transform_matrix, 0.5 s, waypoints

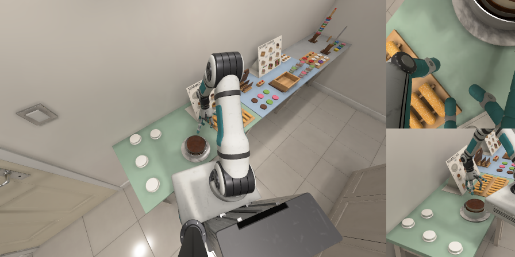R 498 -116 89, -34 -10 -93, 91 23 -36, 56, tips 0 -36 147, 112 -37 129, 21 29 147, -21 29 147, -113 -37 129. Base. Camera 9 165 888, 51 -17 -84, -31 -95 0
matrix: -0.249 0.906 -0.341 0.498 0.968 0.227 -0.104 -0.116 -0.017 -0.356 -0.934 0.089; gripper: 0.056; thumb: 0.000 -0.036 0.147; index: 0.112 -0.037 0.129; middle: 0.021 0.029 0.147; ring: -0.021 0.029 0.147; little: -0.113 -0.037 0.129
base: 0.000 0.000 0.000

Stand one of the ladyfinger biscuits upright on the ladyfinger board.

matrix: -0.349 0.796 -0.495 0.557 0.937 0.297 -0.185 -0.182 0.000 -0.528 -0.849 0.068; little: -0.112 -0.037 0.129
